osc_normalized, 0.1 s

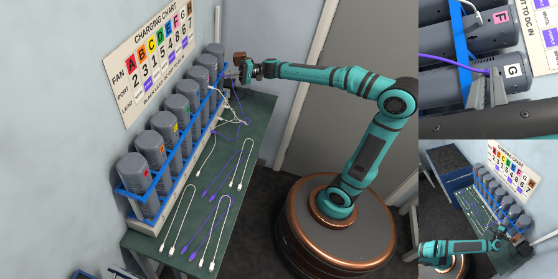R 763 2 1095, 73 68 0, 0 0 100, 7. Camera 308 947 1833, 33 -57 -75, -87 -50 0

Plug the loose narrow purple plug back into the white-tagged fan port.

[0.020, 0.003, -0.001, 0.000, 0.000, 0.000, 1.00]
